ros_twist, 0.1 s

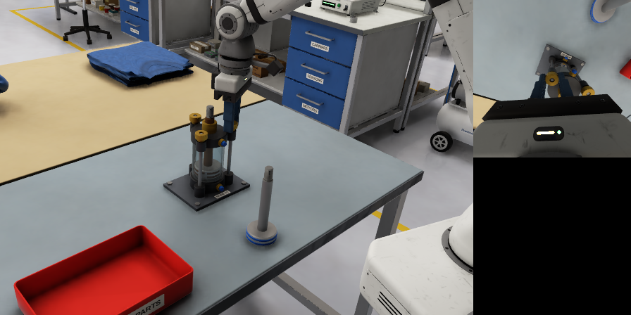R 510 316 161, 0 0 -100, -73 68 0, 25. Camera -327 716 611, 77 -39 -50, -41 -91 7

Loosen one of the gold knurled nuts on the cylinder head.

twist: {linear: {x: 0.003, y: 0.003, z: 0.000}, angular: {x: 0.00, y: 0.00, z: 1.09}}
gripper: {position: 0.000}
